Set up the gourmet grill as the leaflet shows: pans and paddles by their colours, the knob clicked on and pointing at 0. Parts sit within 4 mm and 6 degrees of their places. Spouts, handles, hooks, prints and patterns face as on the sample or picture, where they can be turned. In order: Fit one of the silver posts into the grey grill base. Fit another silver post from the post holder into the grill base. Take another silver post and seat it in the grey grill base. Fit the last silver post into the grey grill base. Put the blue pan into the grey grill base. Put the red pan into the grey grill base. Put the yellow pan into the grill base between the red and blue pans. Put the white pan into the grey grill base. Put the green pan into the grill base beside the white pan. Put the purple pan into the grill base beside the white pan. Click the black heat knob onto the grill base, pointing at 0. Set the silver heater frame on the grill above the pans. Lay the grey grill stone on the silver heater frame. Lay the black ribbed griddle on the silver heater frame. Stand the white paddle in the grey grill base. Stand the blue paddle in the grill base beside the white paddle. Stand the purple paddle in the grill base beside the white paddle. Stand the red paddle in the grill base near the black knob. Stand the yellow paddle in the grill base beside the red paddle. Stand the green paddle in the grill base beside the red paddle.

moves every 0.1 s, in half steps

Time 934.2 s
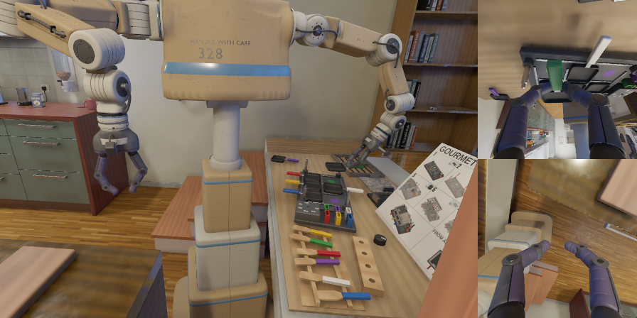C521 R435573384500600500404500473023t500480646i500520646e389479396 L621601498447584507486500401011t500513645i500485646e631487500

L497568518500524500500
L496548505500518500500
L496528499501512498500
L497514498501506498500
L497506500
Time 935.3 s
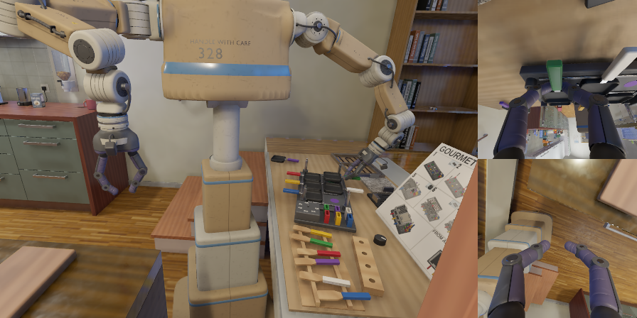C521 R435573384500600500404500473023t500480646i500520646e389479396 L621613499447584515473500404011t500513645i500485646e625506493

L497518500t500485493i500523489
L497514500t500495498i500508497
L499508502t500501500i500499500
L499504502t500503500i500497500
Lt500504500i500496500
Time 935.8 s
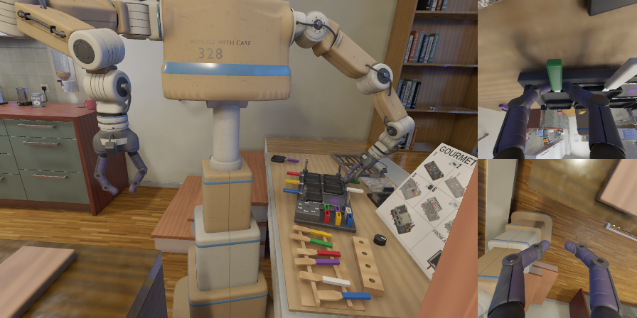C521 R435573384500600500404500473023t500480646i500520646e389479396 L621617499447583516473501404016t500516645i500483646e622512489

hold
L496496502t500503500
L496494502t500502500
Lt500502500i500499500
hold
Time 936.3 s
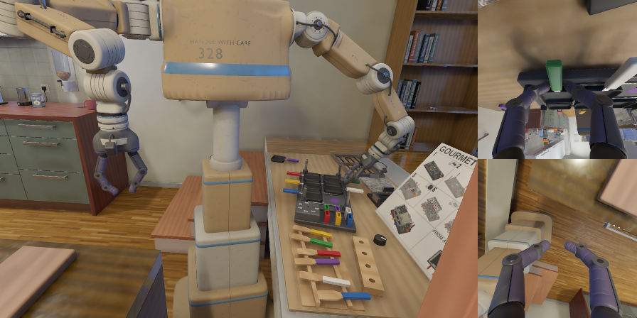C521 R435573384500600500404500473023t500480646i500520646e389479396 L621616499447583516473501404023t500520645i500480646e623512490

hold
L498482503500498500500
L498466503498494499500
L498452506498482496500
L496446509499468494500t500502500i500498500
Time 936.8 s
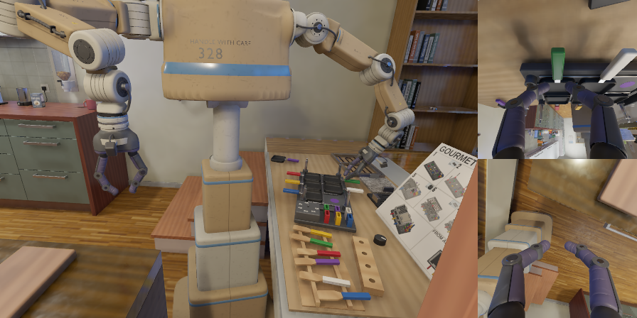C521 R435573384500600500404500473023t500480646i500520646e389479396 L621610500448584511481501402024t500521645i500480646e626504496

L493444512498462493500
L491446516498462493500
L487450518498462493500
L480454523499460494500
L476456529499460494500
